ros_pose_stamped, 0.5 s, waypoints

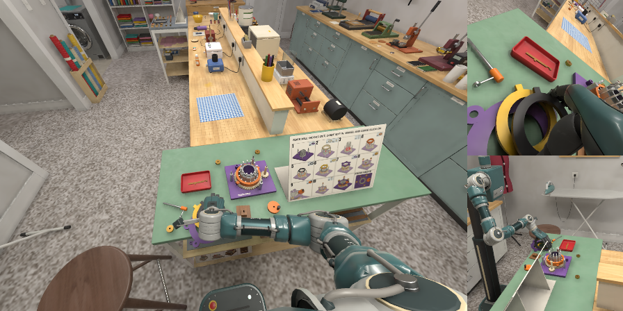R 416 28 26, 2 1 -100, 100 -9 2, 96, tips 16 -17 121, 21 110 122, 3 107 125, -12 104 121, -28 102 103. Base. Head -10 50. Camera 129 -16 731, 63 -11 -77, -18 -98 0
pose: {position: {x: 0.4161, y: 0.0276, z: 0.0260}, orientation: {x: 0.738, y: 0.675, z: 0.012, w: 0.003}}
gripper: {position: 0.0960}
thumb: {thumb_x: 0.0161, thumb_y: -0.0168, thumb_z: 0.1206}
index: {index_x: 0.0213, index_y: 0.1098, index_z: 0.1218}
middle: {middle_x: 0.0033, middle_y: 0.1069, middle_z: 0.1252}
ring: {ring_x: -0.0125, ring_y: 0.1041, ring_z: 0.1214}
little: {little_x: -0.0277, little_y: 0.1025, little_z: 0.1032}
base: {forward: 0.0000, left: 0.0000, turn_left: 0.000}
head: {pan: -0.176, tilt: 0.873}

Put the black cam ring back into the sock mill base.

pose: {position: {x: 0.4204, y: 0.0220, z: 0.0475}, orientation: {x: 0.726, y: 0.688, z: 0.012, w: 0.003}}
gripper: {position: 0.0952}
thumb: {thumb_x: 0.0121, thumb_y: -0.0038, thumb_z: 0.1228}
index: {index_x: 0.0202, index_y: 0.0996, index_z: 0.1243}
middle: {middle_x: 0.0037, middle_y: 0.0979, middle_z: 0.1259}
ring: {ring_x: -0.0124, ring_y: 0.1002, ring_z: 0.1222}
little: {little_x: -0.0277, little_y: 0.1026, little_z: 0.1031}
base: {forward: -0.0001, left: 0.0001, turn_left: 0.000}
head: {pan: -0.175, tilt: 0.873}
